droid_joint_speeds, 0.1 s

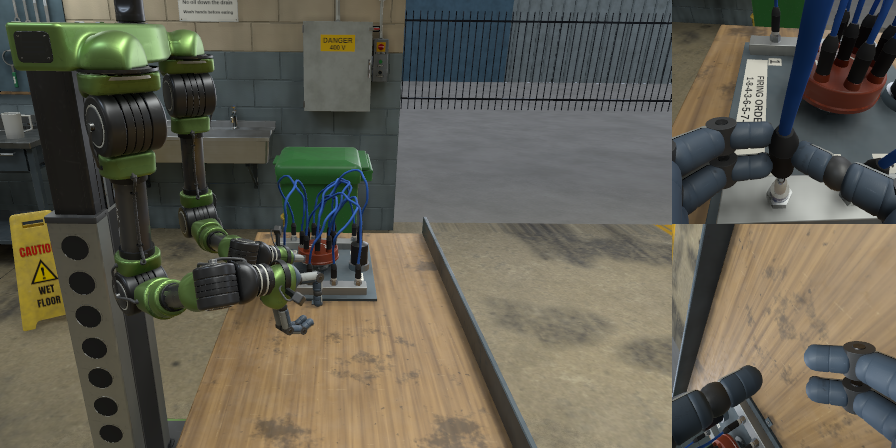R joints 44 -12 130 -102 87 -69, 447 -305 206, 57 33 -75, -53 -54 -65, 26, tips 0 -22 129, 12 21 130, -12 21 130. L joints -57 -10 109 109 102 11, 339 150 118, 6 90 -43, 100 -8 -2, 10, tips 0 13 128, 12 -14 130, -12 -14 131. Torso joints 653. Base. Camera 489 -1193 750, 0 93 -36, 100 0 1

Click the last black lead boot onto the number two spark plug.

[0.00, 0.00, 0.00, 0.00, 0.00, 0.00, 0.79, 0.000, 0.000, 0.000, 0.000, 0.000, 0.000, 0.000, 0.000, 0.000, 0.01, -0.01, -0.07, 0.08, -0.03, 0.10, 1.00, 0.000, 0.000, 0.000, 0.000, 0.000, 0.000, 0.000, 0.002, -0.013, 0.000, 0.000, 0.000, 0.00]
